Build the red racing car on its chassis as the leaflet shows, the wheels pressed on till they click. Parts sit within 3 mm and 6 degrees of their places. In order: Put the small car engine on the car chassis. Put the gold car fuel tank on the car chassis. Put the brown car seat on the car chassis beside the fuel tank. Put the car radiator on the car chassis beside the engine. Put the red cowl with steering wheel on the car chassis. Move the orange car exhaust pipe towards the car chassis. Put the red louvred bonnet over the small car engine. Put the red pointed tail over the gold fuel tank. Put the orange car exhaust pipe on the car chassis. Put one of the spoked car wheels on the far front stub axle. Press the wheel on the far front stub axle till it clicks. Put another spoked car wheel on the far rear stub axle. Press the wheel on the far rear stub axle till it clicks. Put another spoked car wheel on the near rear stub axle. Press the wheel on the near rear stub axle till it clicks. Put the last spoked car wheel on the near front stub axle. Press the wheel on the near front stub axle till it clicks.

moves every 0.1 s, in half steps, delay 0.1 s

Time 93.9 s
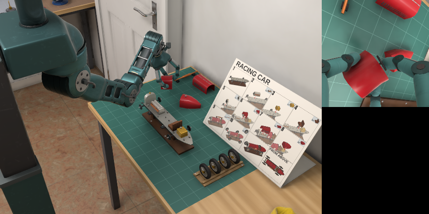C538 R506721581543590497540478411049t500463653i518510648m465520653e461691513

R496444403497538497500m521486493
R497450392499544496500m521486493
R498456386503548495500m521486493
R497466384509550492500m521486493
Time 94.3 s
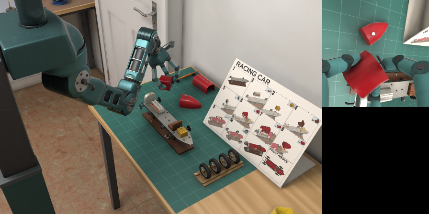C538 R505710560543589486513478403049t500463653i518510648m465520653e460696508

R498480383515552493500m521485493
R497494382518552493500m521485493
R497512384513552497500m521485492
R498530396504550505500m521485492
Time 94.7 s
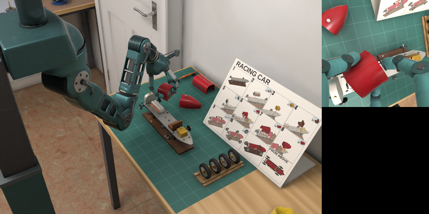C538 R504706535541589481477490403049t500463653i518510648m465520653e457705497

R500544418494542512500i495498497m521485492
R502550442488532517500i495498497m521485492
R502542468487520516500i495498497m521485492
R502528486490510510500i495498498m521485492
